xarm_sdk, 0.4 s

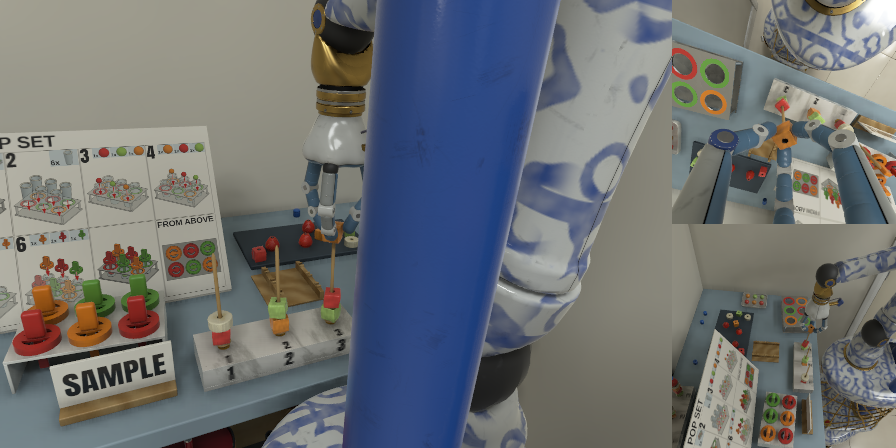R 322 -1 197, 0 -1 -100, 16 99 -1, 23, tips 0 -18 146, 16 10 146, -18 11 147. Base. Camera -178 248 438, 82 -41 -40, -43 -90 5
arm.set_servo_cartesian([321.6, -0.6, 197.0, -179.6, 0.1, 171.0])
arm.set_gripper_position(138)
arm.move_thumb(0.0, -18.4, 146.4)
arm.move_index(16.4, 9.5, 146.2)
arm.move_middle(-18.2, 10.8, 146.6)
base.move(0.0, 0.0, 0.0)

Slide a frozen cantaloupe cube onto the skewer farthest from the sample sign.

arm.set_servo_cartesian([322.9, -2.7, 147.1, -179.6, 0.2, 170.9])
arm.set_gripper_position(47)
arm.move_thumb(0.0, -15.4, 145.2)
arm.move_index(15.1, 9.2, 145.9)
arm.move_middle(-14.2, 7.0, 144.6)
